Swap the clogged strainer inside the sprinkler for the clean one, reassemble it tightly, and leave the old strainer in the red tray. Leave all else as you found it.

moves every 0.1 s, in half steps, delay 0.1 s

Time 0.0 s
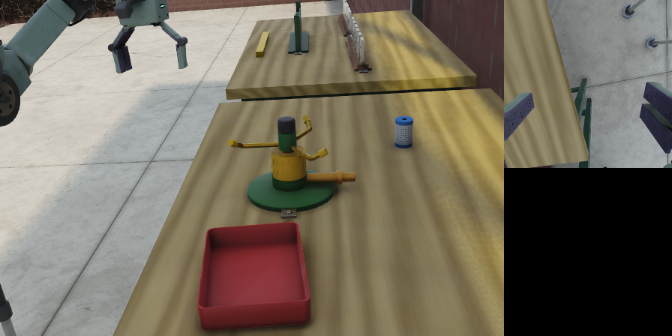C524 R445567524503600494404505529120e388535593

hold
B504497500
B515490500
B528482501
B535477501
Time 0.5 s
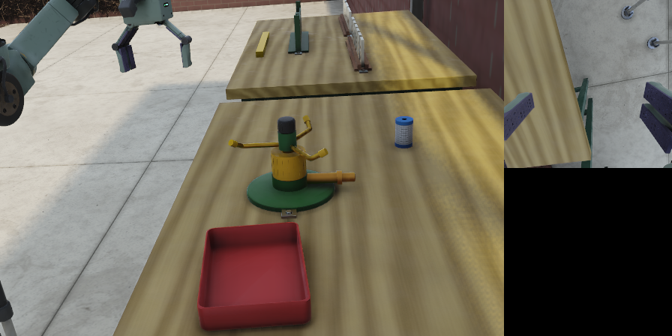C524 R451567522503600494404505529120e395535592

B532479501
B521486500
hold
hold
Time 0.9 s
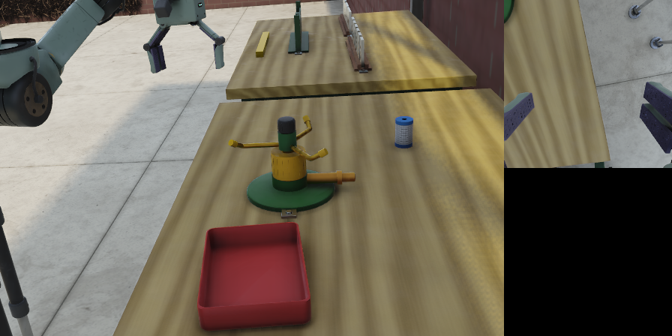C524 R463567519503600494404504529120e406535589

hold
hold
hold
hold
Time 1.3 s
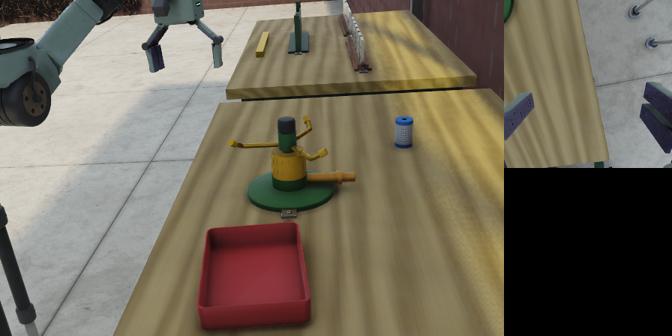C524 R462567520503600494404504529120e406535589

R508498488500504500460
R519496474500510500460
R535492454502518500460
R548490437502524502500
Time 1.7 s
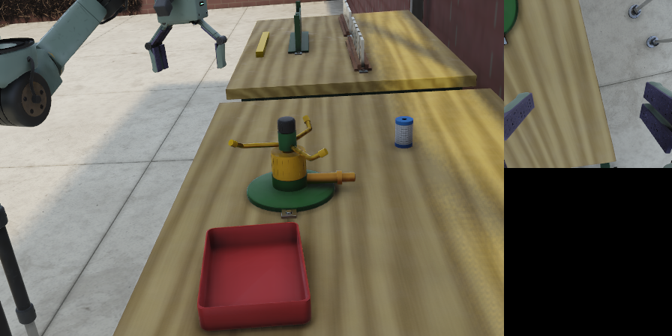C524 R465566516503600494406504534120e409535587

R557488421502530500500
R562490415502532498500
R565492413502534498500
R565494413502534500460
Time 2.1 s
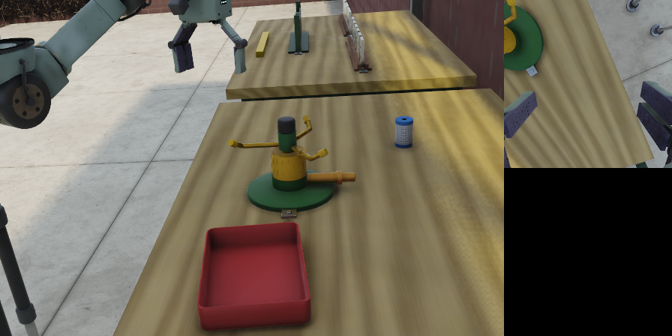C524 R478564499500600496416503554112e427532574

R563496413502532500460
R563498413502532498460
R565500413502534498460
R566502415502534498500
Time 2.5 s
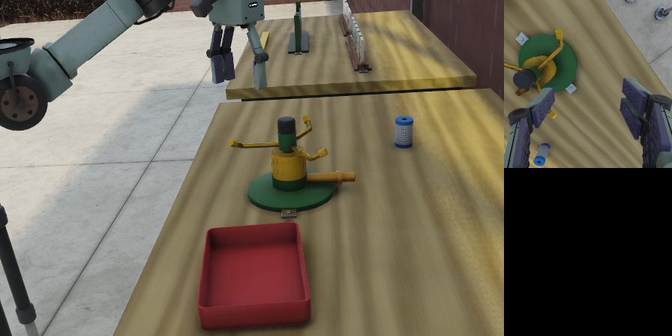C524 R494563477499600498435501576072e447532549

R562504417502532498500
R554506427502528498500
R538504449501520496500
R525504466499512496500
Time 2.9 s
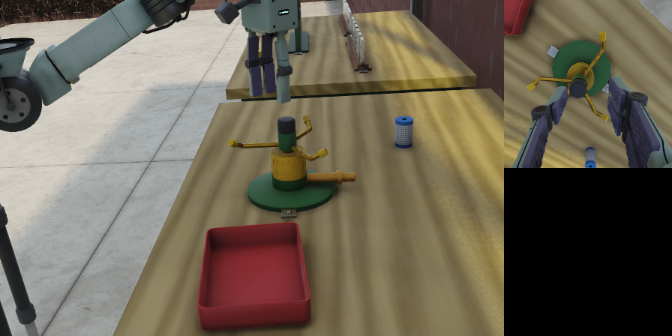C524 R505564462499600500452499588050e454533529

R513502485500506498500
hold
hold
hold
